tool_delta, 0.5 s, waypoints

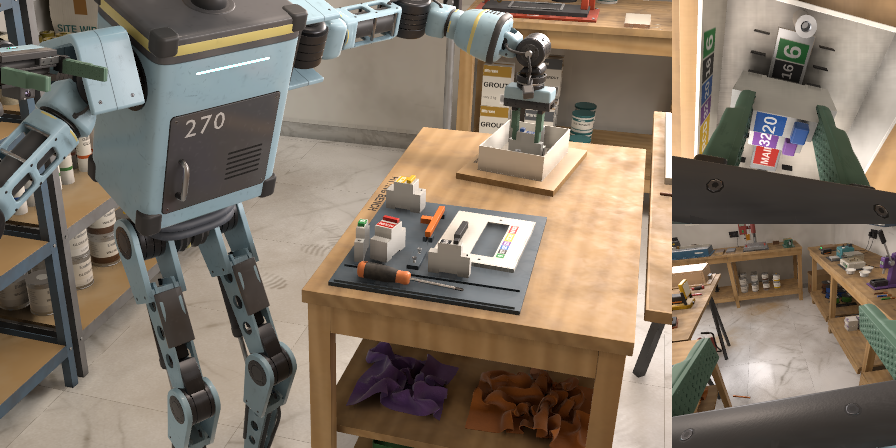R -372 345 1218, 91 7 -42, -41 -15 -90, 110. L 454 729 2042, 0 100 -1, -88 1 48, 44. Base. Camera 1678, 0 43 90, 100 1 0

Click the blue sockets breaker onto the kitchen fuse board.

R500500500 L494501509500500500490 B500500500
